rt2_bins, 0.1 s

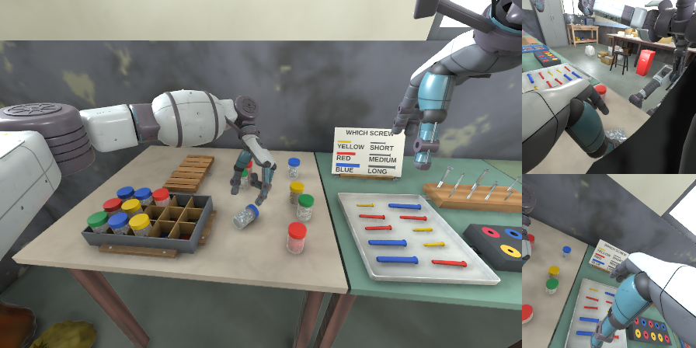R 670 -116 306, 0 0 -100, 100 0 0, 119, tips 21 -14 152, 30 130 154, 6 130 155. L 677 211 94, -56 14 -82, 26 96 -1, 40, tips 21 -16 153, 21 -99 155, 8 -54 93. Camera 260 29 458, 79 27 -55, 32 -95 0

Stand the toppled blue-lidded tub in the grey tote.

0 128 128 128 128 128 128 0 128 128 128 128 128 128 128 128 128 129 127 117 127 128 121 177 128 125 128 128 130 128 128 128 128
